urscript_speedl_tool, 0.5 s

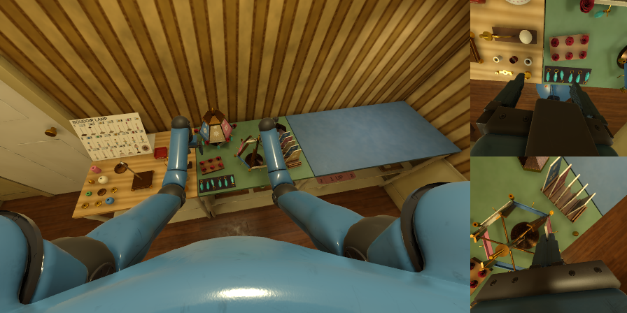R 210 728 553, 30 92 26, 92 -20 -33, 3. L -239 729 491, 0 100 0, 100 0 6, 94. Base. Camera 983, 0 84 54, 100 0 0

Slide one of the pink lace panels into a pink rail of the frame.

speedl(in_tool([-0.009, -0.011, 0.021, -0.03, 0.01, -0.01]), a=5) # right
rq_move(255) # right
speedl(in_tool([0.000, 0.000, 0.000, 0.00, 0.00, 0.00]), a=5) # left
rq_move(0) # left
set_base([0.000, 0.000, 0.000])
